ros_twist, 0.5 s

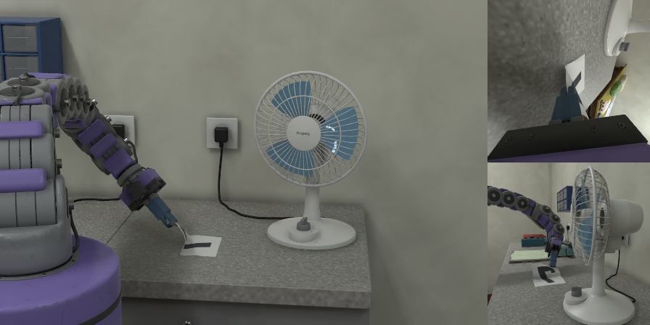R 648 88 48, -1 -74 -67, 31 -64 70, 2. Base. Camera -923 -821 638, 88 40 -24, 42 -91 0

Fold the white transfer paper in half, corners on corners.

twist: {linear: {x: -0.002, y: 0.019, z: -0.020}, angular: {x: 0.22, y: -0.18, z: -0.41}}
gripper: {position: 0.000}
cmd_vel: {linear: {x: 0.000, y: 0.000}, angular: {z: 0.000}}
